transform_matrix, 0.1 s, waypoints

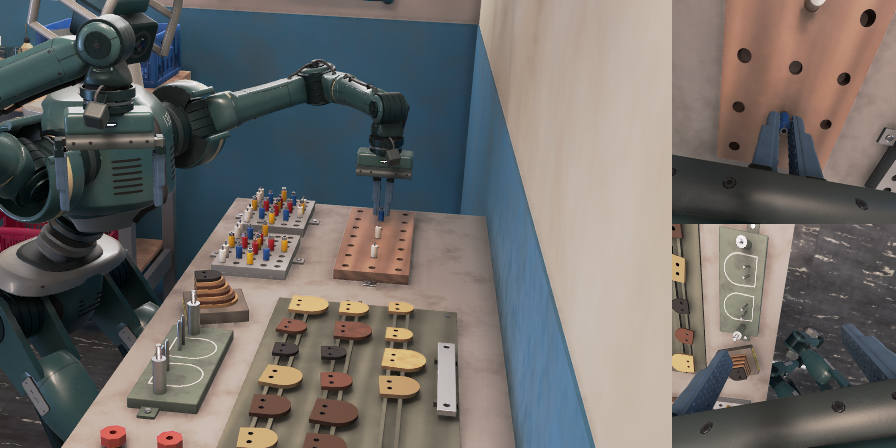R 397 -398 247, 0 0 -100, -71 -71 0, 110. L 456 326 45, 0 0 -100, -93 -38 0, 10. Base. Camera 1211 -1290 640, -44 83 -33, 88 48 4
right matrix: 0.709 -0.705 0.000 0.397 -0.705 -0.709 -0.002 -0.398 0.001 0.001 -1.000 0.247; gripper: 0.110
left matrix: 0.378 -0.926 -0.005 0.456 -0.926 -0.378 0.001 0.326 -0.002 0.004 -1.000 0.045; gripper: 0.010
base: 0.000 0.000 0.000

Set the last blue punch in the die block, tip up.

right matrix: 0.709 -0.705 0.000 0.398 -0.705 -0.709 -0.002 -0.398 0.001 0.001 -1.000 0.247
left matrix: 0.386 -0.923 -0.010 0.456 -0.923 -0.386 0.005 0.326 -0.008 0.007 -1.000 0.045; gripper: 0.007
